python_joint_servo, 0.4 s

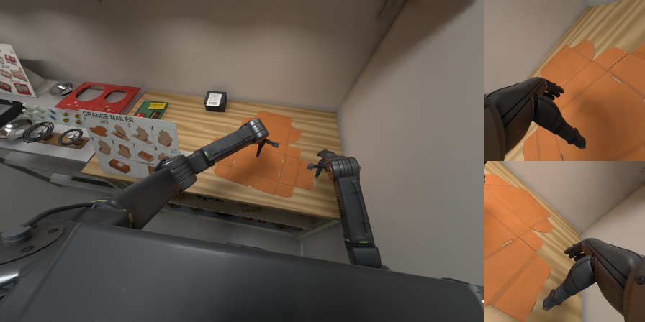R joints 3 19 -7 110 3 -70 24, 505 -263 984, 10 -1 -99, 98 -17 10, 81, tips 13 -10 103, 18 89 104, 3 90 105, -11 90 102, -24 88 86. L joints 45 7 -59 70 20 -68 43, 578 -17 964, -10 3 -99, -98 18 10, 81, tips 13 10 103, 18 -89 104, 3 -90 105, -11 -90 102, -24 -88 86. Torso joints 910. Base. Head 8 58. Camera 118 1 1566, 53 8 -85, 14 -99 -1
right.servo_j([0.044, 0.333, -0.124, 1.923, 0.058, -1.214, 0.417])
right.gripper.move(0.081)
right.move_thumb(0.013, -0.010, 0.103)
right.move_index(0.018, 0.089, 0.104)
right.move_middle(0.003, 0.090, 0.105)
right.move_ring(-0.011, 0.090, 0.102)
right.move_little(-0.024, 0.088, 0.086)
left.servo_j([0.786, 0.125, -1.032, 1.222, 0.351, -1.185, 0.743])
left.gripper.move(0.081)
left.move_thumb(0.013, 0.010, 0.103)
left.move_index(0.018, -0.089, 0.104)
left.move_middle(0.003, -0.090, 0.105)
left.move_ring(-0.011, -0.090, 0.102)
left.move_little(-0.024, -0.088, 0.086)
torso.move(0.910)
base.move(0.000, 0.000, 0.000)
head.move(0.143, 1.011)

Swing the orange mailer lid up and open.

right.servo_j([0.034, 0.340, -0.116, 1.932, 0.067, -1.210, 0.415])
left.servo_j([0.785, 0.121, -1.035, 1.230, 0.344, -1.194, 0.750])
base.move(0.051, 0.093, 0.041)
